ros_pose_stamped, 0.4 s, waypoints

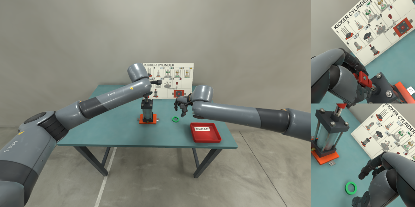R 591 -144 158, 0 0 -100, 94 33 0, 24, tips 17 18 123, 26 74 125, 6 44 74, -13 40 67. L 659 55 224, 0 0 -100, -100 2 0, 18, tips 17 -32 123, 25 -67 125, 6 -65 125, -14 -60 121. Base. Head 0 42. Camera 134 0 633, 74 0 -67, 0 -100 0
right_pose: {position: {x: 0.5909, y: -0.1436, z: 0.1575}, orientation: {x: -0.579, y: -0.815, z: 0.000, w: 0.002}}
right_gripper: {position: 0.0238}
right_thumb: {thumb_x: 0.0169, thumb_y: 0.0183, thumb_z: 0.1232}
right_index: {index_x: 0.0260, index_y: 0.0737, index_z: 0.1251}
right_middle: {middle_x: 0.0056, middle_y: 0.0436, middle_z: 0.0745}
right_ring: {ring_x: -0.0131, ring_y: 0.0404, ring_z: 0.0665}
left_pose: {position: {x: 0.6587, y: 0.0547, z: 0.2243}, orientation: {x: -0.701, y: 0.713, z: 0.000, w: 0.002}}
left_gripper: {position: 0.0180}
left_thumb: {thumb_x: 0.0167, thumb_y: -0.0317, thumb_z: 0.1232}
left_index: {index_x: 0.0254, index_y: -0.0674, index_z: 0.1247}
left_middle: {middle_x: 0.0056, middle_y: -0.0649, middle_z: 0.1248}
left_ring: {ring_x: -0.0137, ring_y: -0.0599, ring_z: 0.1210}
base: {forward: 0.0000, left: 0.0000, turn_left: 0.000}
head: {pan: 0.001, tilt: 0.733}

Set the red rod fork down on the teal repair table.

right_pose: {position: {x: 0.5908, y: -0.1437, z: 0.1576}, orientation: {x: -0.579, y: -0.815, z: -0.001, w: 0.002}}
right_gripper: {position: 0.0239}
right_thumb: {thumb_x: 0.0167, thumb_y: 0.0175, thumb_z: 0.1231}
right_index: {index_x: 0.0258, index_y: 0.0737, index_z: 0.1251}
right_middle: {middle_x: 0.0056, middle_y: 0.0434, middle_z: 0.0747}
right_ring: {ring_x: -0.0131, ring_y: 0.0404, ring_z: 0.0666}
left_pose: {position: {x: 0.6582, y: 0.0549, z: 0.2364}, orientation: {x: -0.735, y: 0.679, z: 0.000, w: 0.002}}
left_gripper: {position: 0.0034}
left_thumb: {thumb_x: 0.0176, thumb_y: -0.0379, thumb_z: 0.1217}
left_index: {index_x: 0.0254, index_y: -0.0626, index_z: 0.1236}
left_middle: {middle_x: 0.0056, middle_y: -0.0617, middle_z: 0.1239}
left_ring: {ring_x: -0.0139, ring_y: -0.0600, ring_z: 0.1210}
head: {pan: 0.002, tilt: 0.733}
